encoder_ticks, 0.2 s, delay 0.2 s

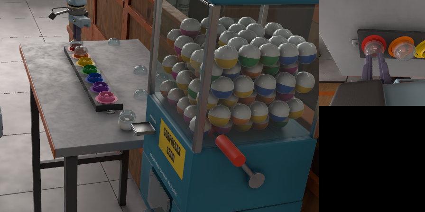R joints -45 49 -4 81 -13 60 10, 500 413 73, 0 -1 -100, 26 -97 1, 13. Torso joints 540. Base. Camera 111 -1442 703, 34 83 -43, 94 -34 8
1530,2602,2005,2967,1904,2728,2161,13,540,0,0,2048

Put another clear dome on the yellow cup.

1533,2613,2008,2931,1892,2726,2137,53,540,0,0,2048
